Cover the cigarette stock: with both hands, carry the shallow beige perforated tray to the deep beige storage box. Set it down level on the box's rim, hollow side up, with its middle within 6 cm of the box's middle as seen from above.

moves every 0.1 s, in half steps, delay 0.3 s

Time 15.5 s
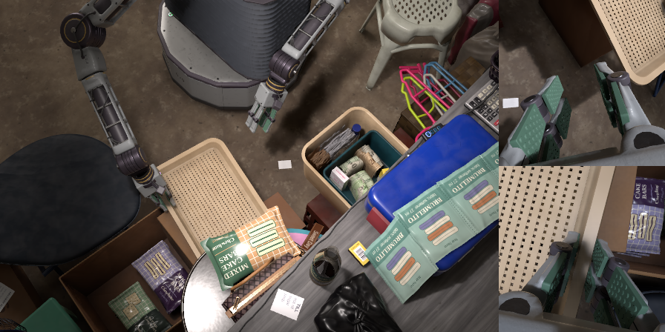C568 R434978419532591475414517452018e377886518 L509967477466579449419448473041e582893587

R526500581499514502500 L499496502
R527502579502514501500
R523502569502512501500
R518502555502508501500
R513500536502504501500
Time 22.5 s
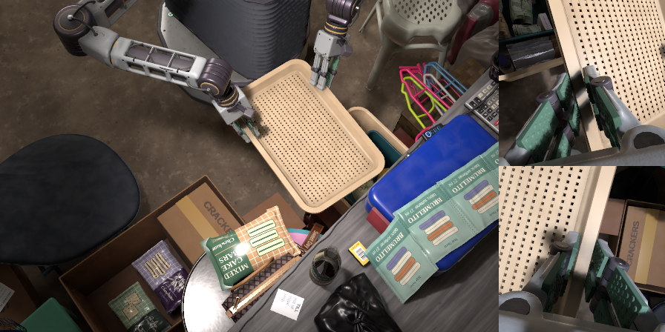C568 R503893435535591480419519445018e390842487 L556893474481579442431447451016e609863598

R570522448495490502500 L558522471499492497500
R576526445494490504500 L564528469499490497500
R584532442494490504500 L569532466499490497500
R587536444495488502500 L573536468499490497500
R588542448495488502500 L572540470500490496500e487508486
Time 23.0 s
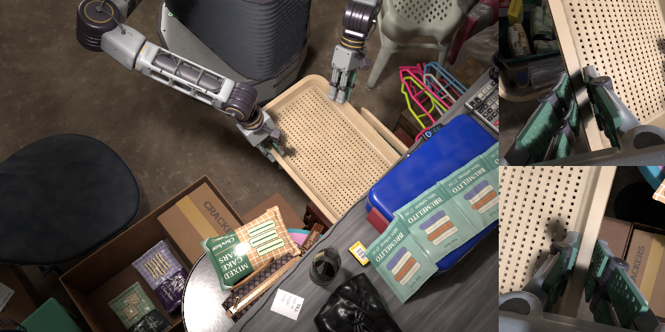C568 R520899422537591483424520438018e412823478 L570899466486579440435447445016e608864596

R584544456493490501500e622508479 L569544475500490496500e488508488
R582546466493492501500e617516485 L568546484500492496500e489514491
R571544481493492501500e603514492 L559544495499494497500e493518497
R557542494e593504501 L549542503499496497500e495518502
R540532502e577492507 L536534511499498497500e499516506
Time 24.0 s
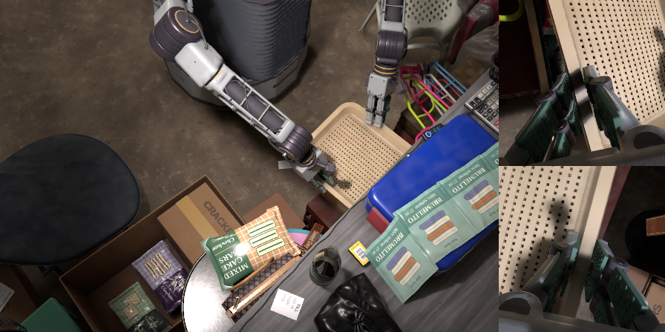C568 R552920410539591487432519429018e456823471 L596920460493579439442447438016e605871596

R499496502 L502496505
R501498507 L503498508
R502500510 L503500512
R502500510 L503500512
R501502509497500503500 L503500512
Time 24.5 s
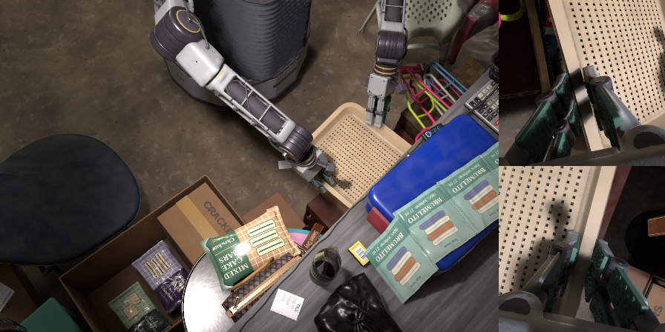C568 R552920410539591487432519429018e456823471 L597920460493579439442447438016e606871596

R501504509 L504502511
R501504509 L504504511501502498500
R501504509 L504504511
R501502509497500503500 L504502511
R501504507 L502502510
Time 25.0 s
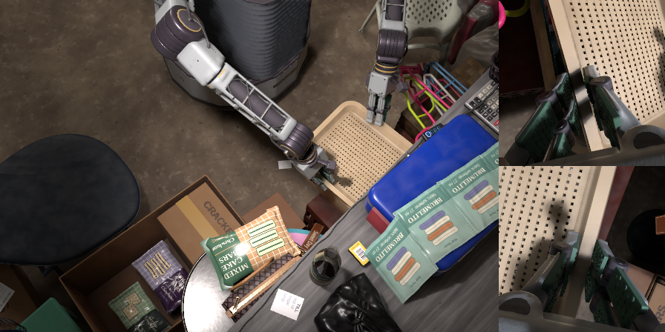C568 R553922412539591487432519430018e456822471 L597922462493579439442447438016e607871598

R499504506 L502504510
R499506506 L501506507501502498500
R499506506 L503506508
R500506504 L501504507
R500506504 L501504507
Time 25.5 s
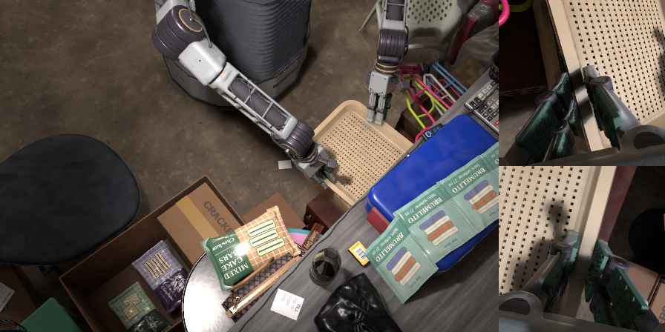C568 R553924414539591487431519430018e457822472 L598924463493579439441447439016e607873599

R499506502e524498504 L500506504
R499496502500500500500e507508499 L499494502500500500500
R499494502496500500500 L501494503499500497500
R499494502496500500500 L499492502
R499494502
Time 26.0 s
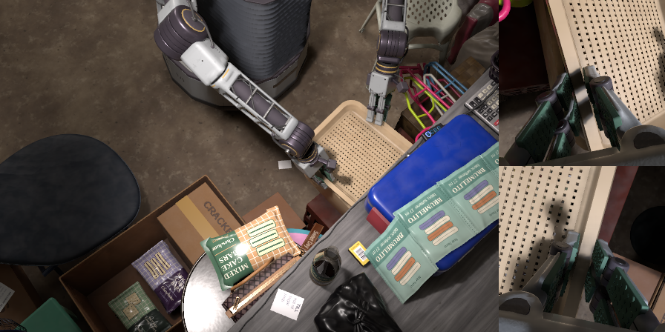C568 R554926415538591487431519430018e459823472 L598926464492579439442447438016e607874600

hold
hold
R499496502497500503526 L501498503501502498520
hold
R501494503497500503500
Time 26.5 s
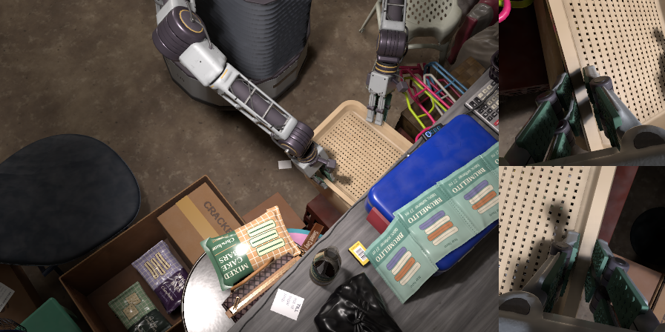C568 R554925415539591487431520430018e457823471 L598925464493579439442447438016e607874600

hold
R499494502 L499496502
R494482504 L500484511
R489464506 L502468520
R483442508 L505448528
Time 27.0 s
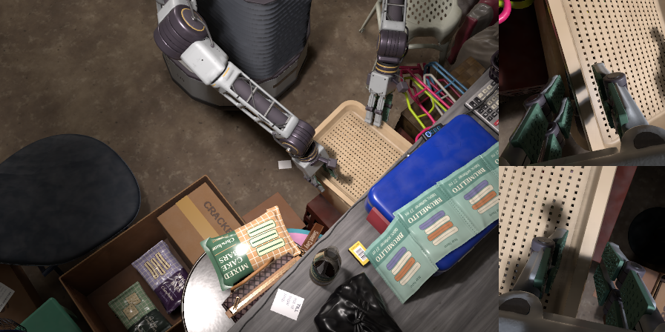C568 R554925415538591486431518430044e458822472 L598925464493579439441448439037e607873600

R483428510 L503436529
R486424507 L500430524
R491428507 L499432517
R496438505 L501440509e508474501
R498448504 L500448504
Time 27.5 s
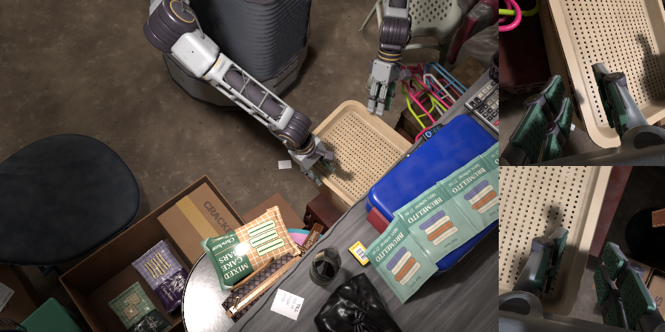C568 R550913416538591485431517430044e453816473 L599915469493579439441448439037e611871604

R498466504 L500466504
Re510494502
hold
hold
hold
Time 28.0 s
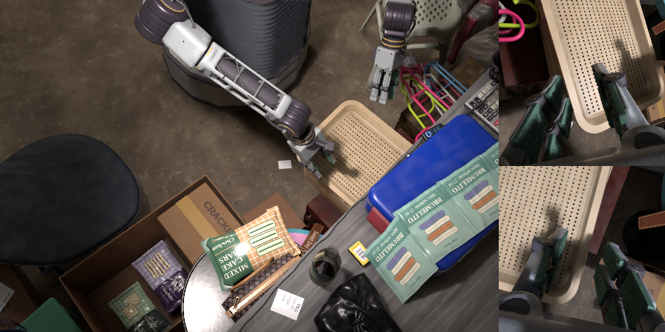C568 R549901417538591486431518430044e448810475 L599903471493579439441448439037e614865606

hold
hold
hold
hold
hold
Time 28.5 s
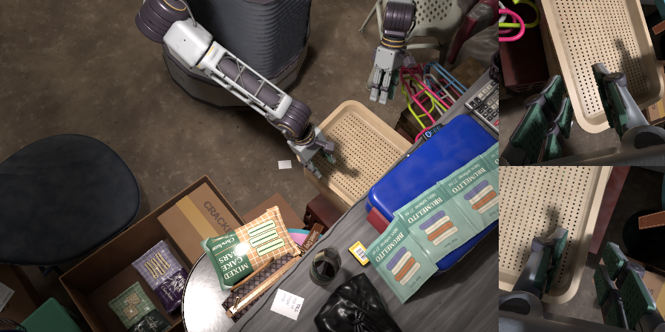C568 R549901417538591486431517430044e449809476 L599903471493579439441448439037e614865606

hold
hold
hold
hold
hold
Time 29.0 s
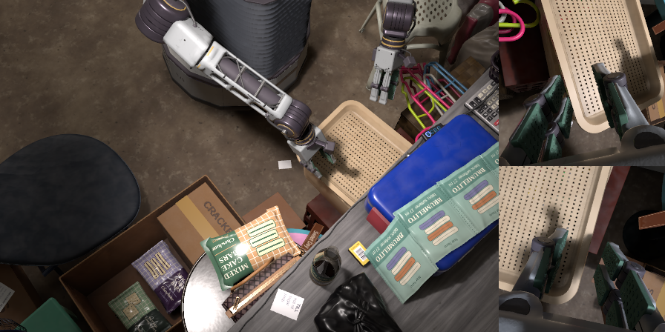C568 R549901417538591486431517430044e449809476 L599903471493579439441448439037e614865606

hold
hold
hold
hold
hold
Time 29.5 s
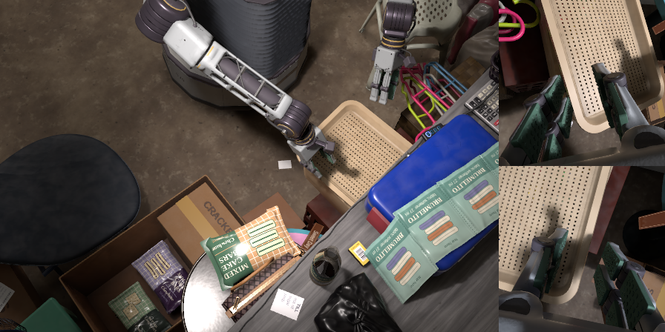C568 R549901417538591486431517430044e449809476 L599903471493579439441448439037e614865606

done
